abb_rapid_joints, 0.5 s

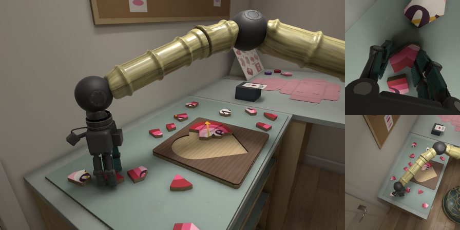R joints 110 -3 63 68 121 74 29, 817 227 37, 0 1 -100, 52 -85 -1, 49. Torso joints 521. Camera 409 546 417, 47 -78 -40, -86 -50 -4
MoveAbsJ [110.4,-2.6,62.6,67.6,121.0,73.6,29.4], vmax, fine, tool0;
g_MoveTo 49.1;
Set_torso [521.4];

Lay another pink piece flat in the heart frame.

MoveAbsJ [111.2,-2.3,63.2,67.6,121.4,74.5,28.7], vmax, fine, tool0;
g_MoveTo 39.2;
